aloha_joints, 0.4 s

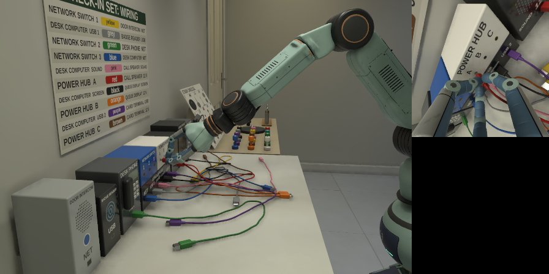R joints -11 21 99 70 -12 116, 677 91 107, 80 -2 -60, -60 1 -80, 4, tips 0 -4 145, 12 4 147, -11 5 147. Torso joints 115. Base. Camera 394 1000 381, 18 -96 -22, -98 -19 -1
[-0.196, 0.358, 1.722, 1.215, -0.209, 2.030, 0.03, 0.000, -0.004, 0.145, 0.012, 0.004, 0.147, -0.011, 0.005, 0.147, 0.115, 0.000, 0.000, 0.000]

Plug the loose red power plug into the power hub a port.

[-0.194, 0.373, 1.700, 1.239, -0.205, 2.005, 0.00, 0.000, 0.004, 0.140, -0.006, -0.004, 0.136, 0.007, -0.005, 0.136, 0.115, 0.000, 0.000, 0.000]
